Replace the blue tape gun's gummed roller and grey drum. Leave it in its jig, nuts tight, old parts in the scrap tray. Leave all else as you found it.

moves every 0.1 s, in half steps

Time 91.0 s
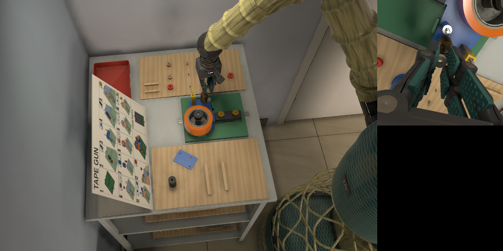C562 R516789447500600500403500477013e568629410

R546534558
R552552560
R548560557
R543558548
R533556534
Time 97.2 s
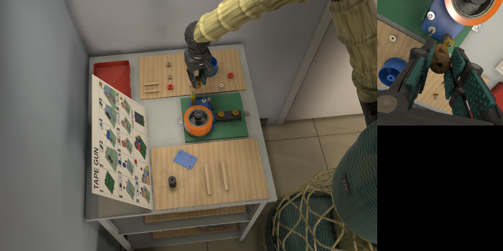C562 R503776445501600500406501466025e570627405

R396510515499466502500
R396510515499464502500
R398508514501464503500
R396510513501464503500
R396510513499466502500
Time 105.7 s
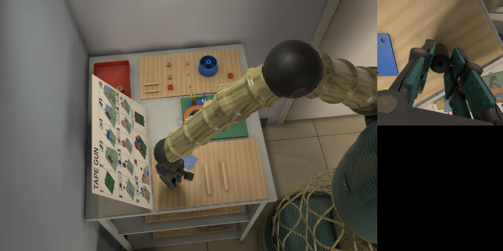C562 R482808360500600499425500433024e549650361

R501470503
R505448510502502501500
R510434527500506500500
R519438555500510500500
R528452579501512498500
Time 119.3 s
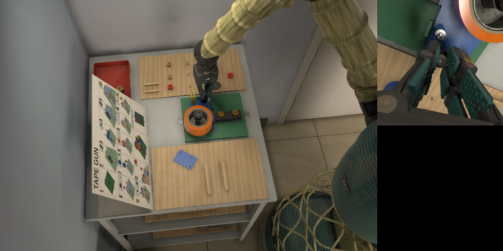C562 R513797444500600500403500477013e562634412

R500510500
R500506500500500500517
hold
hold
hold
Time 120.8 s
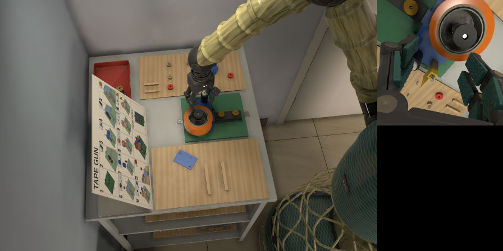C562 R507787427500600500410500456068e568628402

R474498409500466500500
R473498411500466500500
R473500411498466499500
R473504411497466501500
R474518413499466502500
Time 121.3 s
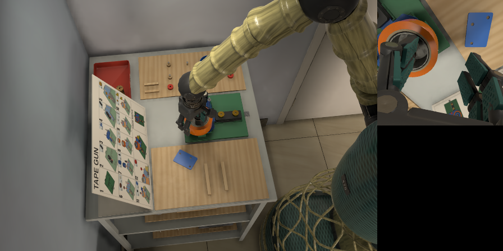C562 R500787405500600500427500432068e567629392

R477536418500468500500
R478554429498474499500
R478566440497478501500
R486562455497482501500
R491550465499486502500
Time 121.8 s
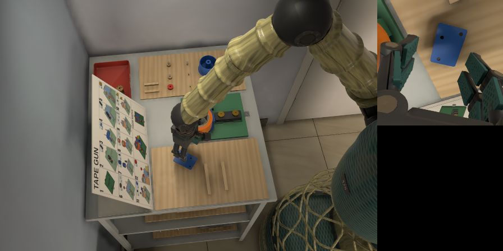C562 R494802386500600500447500415068e555639385

R496534475500492500500
R497520484500494500500
R497508495
hold
hold
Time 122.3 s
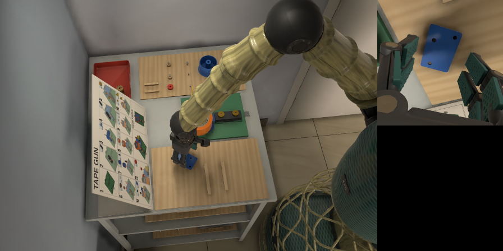C562 R493806384500600500450500413068e551643383

hold
hold
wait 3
R499500502
hold
hold
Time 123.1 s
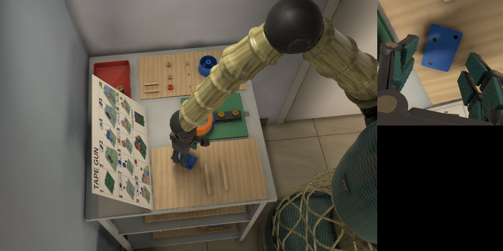C562 R493806384500600500450500413068e551643384

hold
R503512499
R503528499
R501540498
R499544497
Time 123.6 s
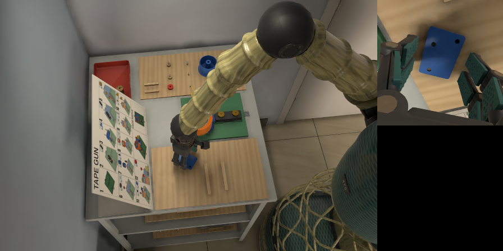C562 R494813384501600500450500413068e548646383

R501536498
R502524501
R502512501
hold
R501502498
R501502498500500500475
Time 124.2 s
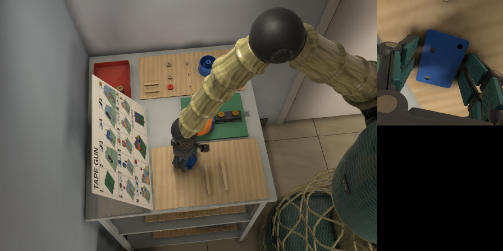C562 R494818384500600500450500413068e544650383

hold
hold
hold
hold
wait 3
R500492500
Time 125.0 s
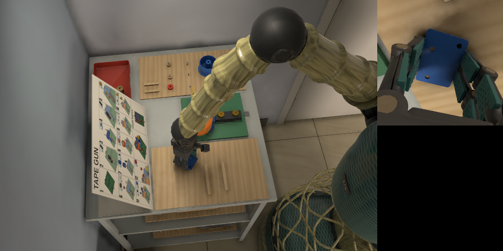C562 R494817384501600500450500413053e545650383

R499476502
R501448504499498502500
R502426511500496500500
R505416529500492500500
R509416547500486500500
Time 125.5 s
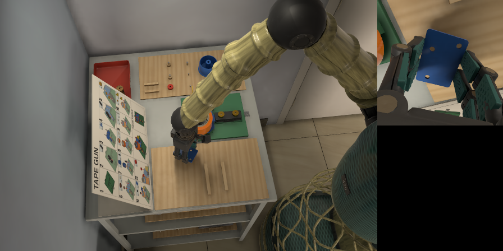C562 R494802387500600500453500412053e554640387

R510422563501480498500
R511432573501478498500
R514454585500474500500
R516474596500470500500
R516490603501470498500
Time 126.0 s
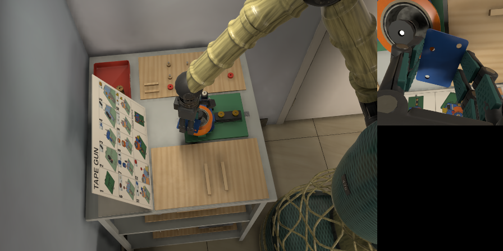C562 R498787408500600499474499403053e567630407

R515496604503468499500
R515496600502468501500
R515496594502470501500
R512498582502476501500
R510500563502482501500
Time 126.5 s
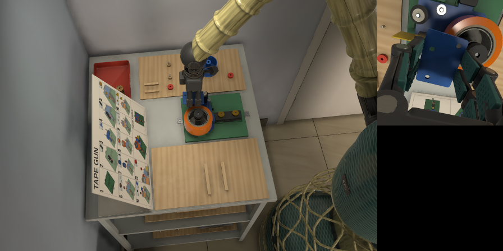C562 R502786435500600499502499400053e573631430

R509500543503486499500
R505498523503492499500
R501498509500496500500
R501498503
R500498500
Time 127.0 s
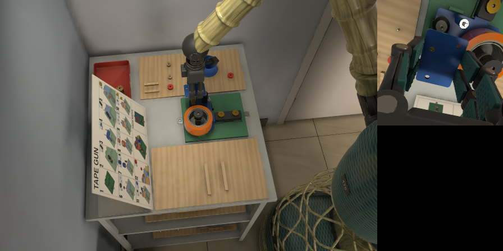C562 R503786441500600500509500400053e575631436

hold
hold
hold
hold
R499500497
hold
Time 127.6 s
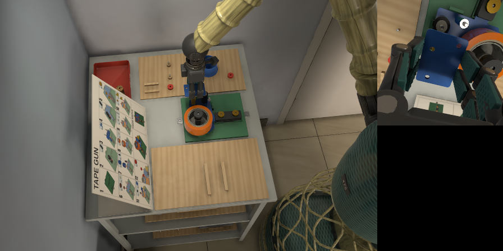C562 R503786441500600499509499400053e575631436

hold
hold
R509504499
R515510499
R518514498
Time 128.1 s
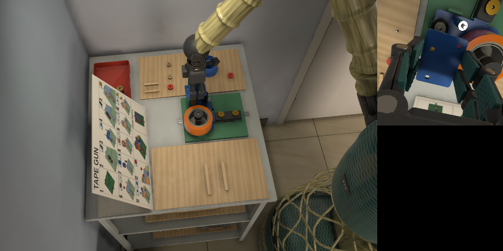C562 R505787441500600500509500400053e575631436

R520514496
R518512496
R518510496
R514506496
R509504499
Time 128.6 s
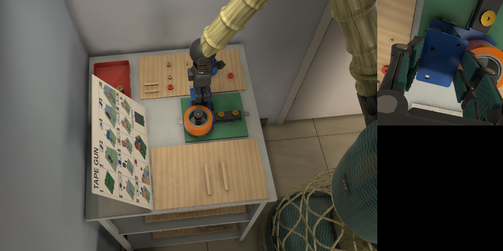C562 R509791440500600500509500400053e575631435

R504506499
R502508501
R500510500
R501510498e492506504
R501510498e492504504
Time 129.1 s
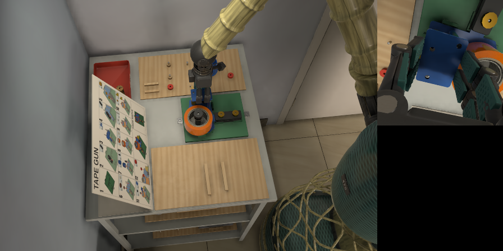C562 R510793440500600500509500400053e573632436

R501508498e493504502
R501506498e497504503
Re499502502
hold
hold
R501504498
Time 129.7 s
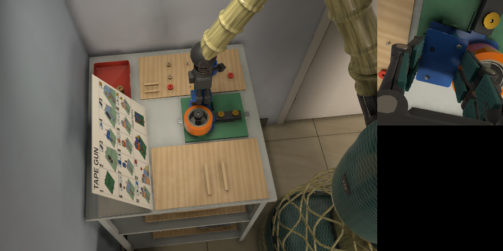C562 R510794440500600500509500400053e572633436

R501510498
R501508498
R501504498500500500515
R501504498
hold
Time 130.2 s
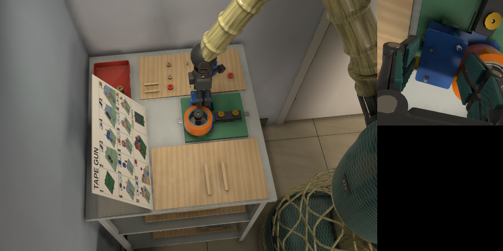C562 R510796440500600500509500400069e571634436

R500500500
hold
hold
hold
R500488500
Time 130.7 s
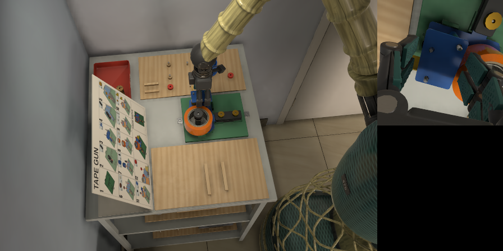C562 R510796440500600500509500400068e571634436

R502474501
R511464510500498500500
R523462525502496501465
R539476547500496500500
R553496562500494500500
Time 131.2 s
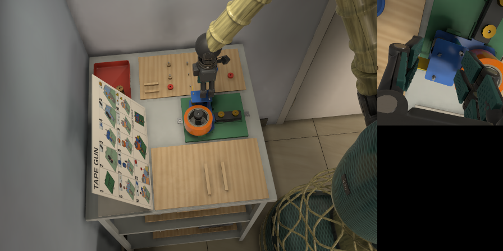C562 R515788446500600500511500401045e580629440

R560510573500492500500
R562518574501494498500
R559524569501494498500
R559530569502492501500
R557532568502494501500
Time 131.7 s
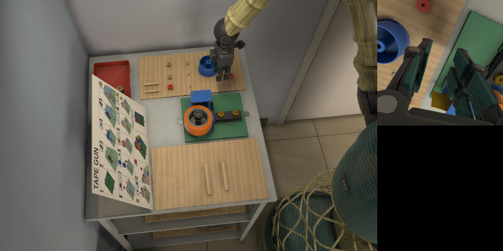C562 R531794465500600499518499402033e590631454

R554532565503494499500
R544530551503494499500
R534528537
R518524521500498500500
R506518506
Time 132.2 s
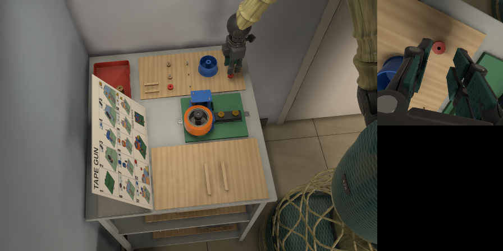C562 R542802477500600499522499402033e593636464

R500510500
R500502500
R501498498
hold
R501502498
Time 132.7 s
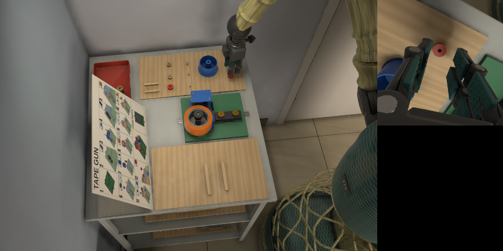C562 R542803478500600500522500403033e592637464

R501514498
R501528498
R498540499
R498544499
R501536498
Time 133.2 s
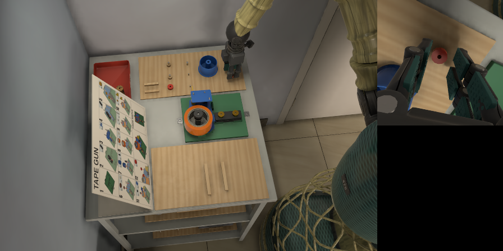C562 R542812478500600500522499403033e585642466

R501524498
R501512498
hold
R500500500
R500500500500500500479
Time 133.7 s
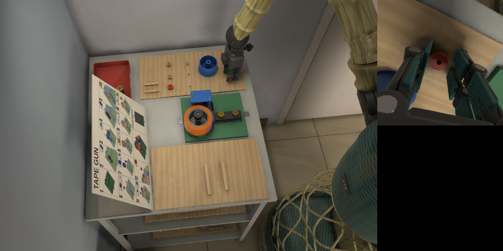C562 R542815478500600500522500403033e582644466

hold
hold
hold
hold
hold
R501486498e513490500
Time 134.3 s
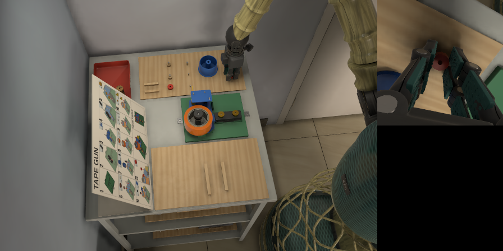C562 R542816478500600500522500403021e582644467

R501470498e525480496
R497450490e534468486
R490438480e539462477
R474438458502496501500e525462464
R460446436501494498500
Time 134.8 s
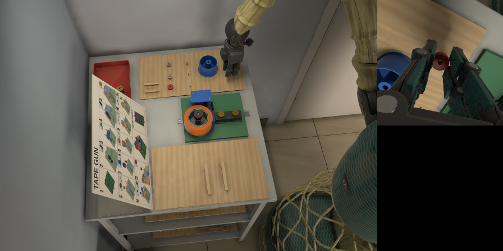C562 R540804475500600500523500403021e590636461

R454452425501494498500
R452454425500494500500
R454456425497492501500
R452458425497492501500
R450466422498494499500
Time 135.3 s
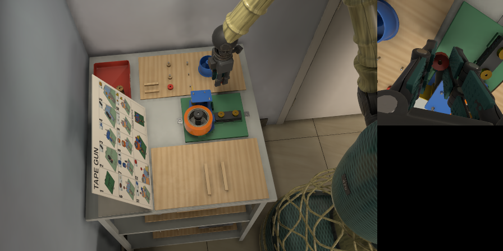C562 R526790453500600501530501405021e588629447

R452474423498494499500
R457480433499494502500
R467484449499494502500
R478490465
R488494479
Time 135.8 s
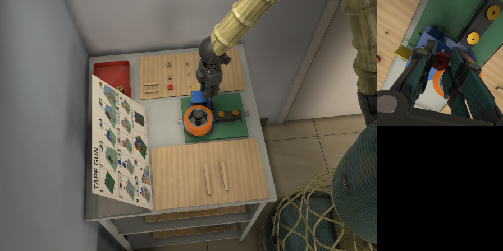C562 R516785437500600501534501406021e583627438

R495498490
hold
hold
hold
hold
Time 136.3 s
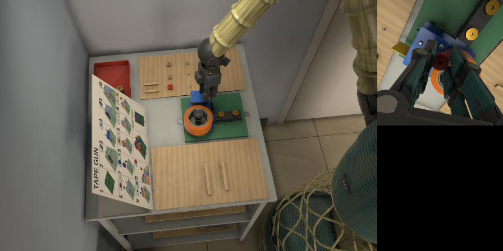C562 R515785436500600500534500406021e583627438

R502506501
R506514502
R508518503
R508518503
R508512503
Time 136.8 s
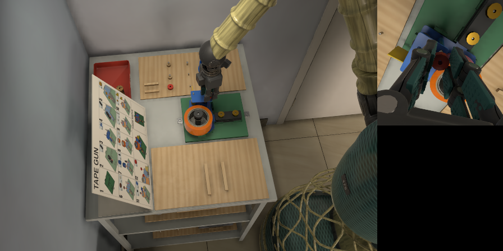C562 R517789436500600500534500406021e581628438

R506508502
R502508501
R501510498
R501510498
R500508500
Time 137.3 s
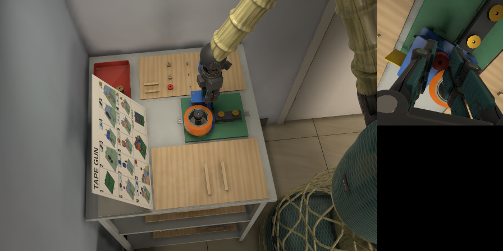C562 R517792436500600500534500406021e579630438

R500510500
R500510500
R501506498
hold
hold
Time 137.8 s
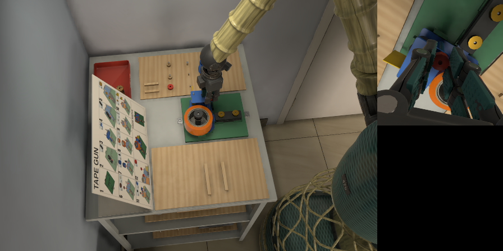C562 R517793437500600500534500406021e577630438

R501504498498544499500
R501504498498588499500
R501504498499602497500
R501504498498606499500
R500504500500606500500
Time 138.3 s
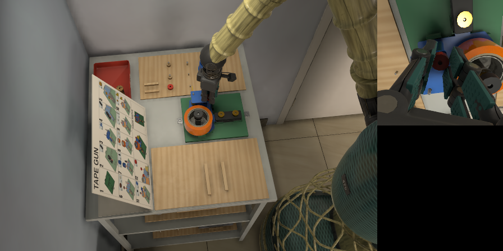C562 R517793437500600500455500411021e573629424

R502504501500606500500
R500504500498606499500
R502504501498606499500e477508437
R502504501500606500500
R503506499501606498500
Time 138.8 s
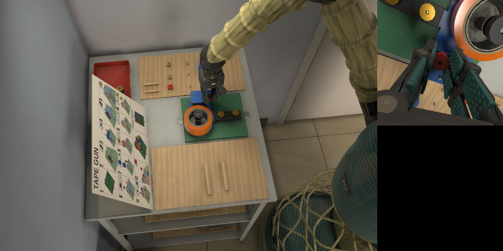C562 R517793437500600500401500489021e567630406

R501506498501606498500e471516429
R503506499500606500500
R502506501498606499500
R502506501499602497500
R503506499501574498500
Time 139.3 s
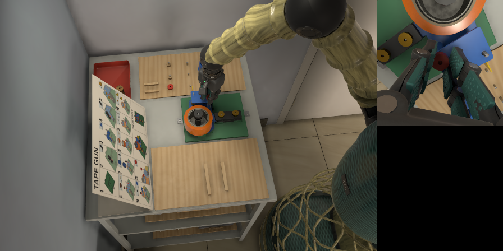C562 R517793437499600500433500575021e560634387

R501506498501538498512
R502506501501516498500
hold
R501500498500502500500
R501498498500494500500
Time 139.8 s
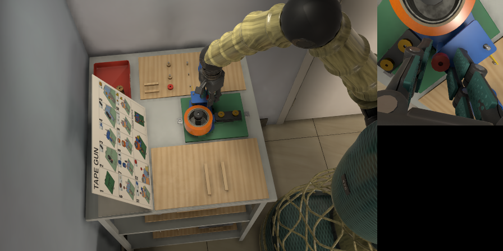C562 R517794436500600500442500581033e558636382

R500498500500454500500
R500500500500414500500
R500500500500396500500
R502498501500392500500
R499498497500392500500
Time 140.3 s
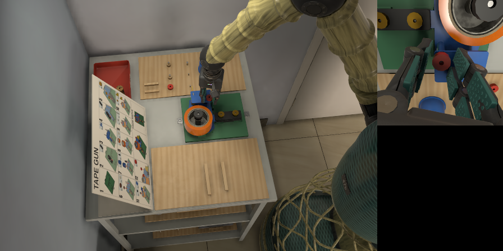C562 R517794437500600500401500510033e564631398

R499500497500394500500
R500498500500394500500
R502498501500394500500
R500500500500394500500
R500500500500394500500
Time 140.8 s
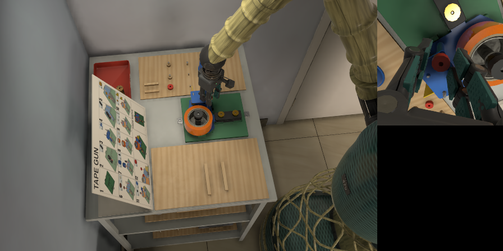C562 R517794437500600500440500420033e570629417

R499500497500392500500
R501498498500394500500
R500498500499394502500
R500500500499394502500
R502500501502394501500
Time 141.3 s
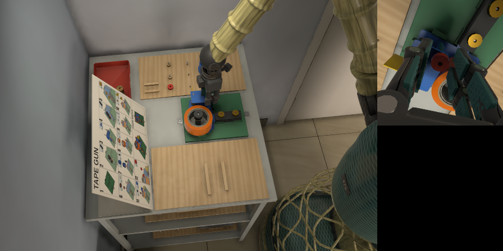C562 R517794437500600500537500407033e577631438

R501500498502396501500
R501498498500394500500
R500498500500392500500e530532592
R500500500502392501500
R500500500502400501500
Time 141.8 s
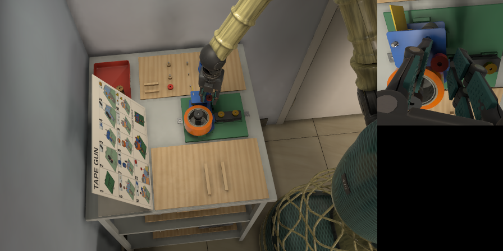C562 R517794437500600500599500483033e584638459

R501500498500428500500
R501500498500464500500e512520538
R501500498500486500500
hold
R501498498500500500500
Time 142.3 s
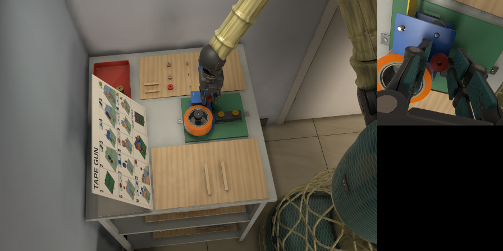C562 R517794437500600500600500509033e587643468

R501498498500500500479
hold
hold
hold
R500500500500508500500
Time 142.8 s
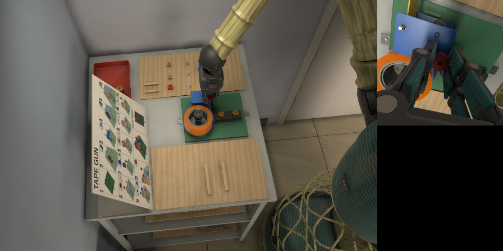C562 R517793436500600500600500509021e587643469

R500500500500546500500
R500500500500586500500
R501500498500604500500
R501500498500608500500
R500500500501608498500
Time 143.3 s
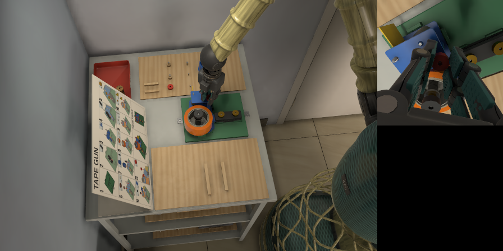C562 R517793436500600500573500431021e581634451

R500500500501608498500
R500500500500608500500
R500500500498606499500
R502502501498608499500
R502502501498608499500
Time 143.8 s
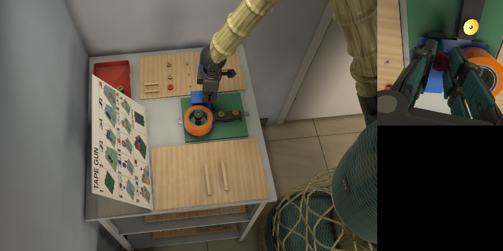C562 R517793436499600500478500402021e574629429

R500502500499606497500
R500502500499608497500
R500502500500606500500e478502435
R502502501500606500500
R502502501500606500500
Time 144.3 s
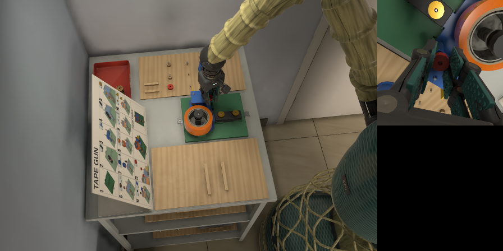C562 R517793437500600500405500467021e568629411

R502502501500608500500
R500502500501608498500
R502502501501608498500
R502502501500606500500
R503502499500600500500
